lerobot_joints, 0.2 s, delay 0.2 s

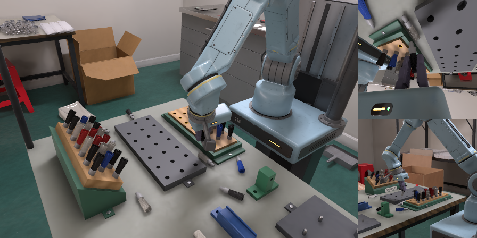R joints -22 34 -9 107 -22 64 102, 491 86 887, -22 -21 -95, 96 -24 -16, 13. Torso joints 467. Base. Camera 879 525 1307, -49 -69 -53, -83 56 3
{"j1.pos": -21.8, "j2.pos": 33.5, "j3.pos": -9.3, "j4.pos": 107.4, "j5.pos": -22.0, "j6.pos": 64.1, "j7.pos": 102.1, "grip.pos": 18, "t1.pos": 466.6, "forward.pos": 0.0, "left.pos": 0.0, "turn_left.pos": 0.0}

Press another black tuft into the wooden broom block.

{"j1.pos": -32.8, "j2.pos": 35.7, "j3.pos": -17.0, "j4.pos": 108.9, "j5.pos": -30.5, "j6.pos": 70.9, "j7.pos": 118.0, "grip.pos": 0, "t1.pos": 466.6, "forward.pos": 0.0, "left.pos": 0.0, "turn_left.pos": 0.0}
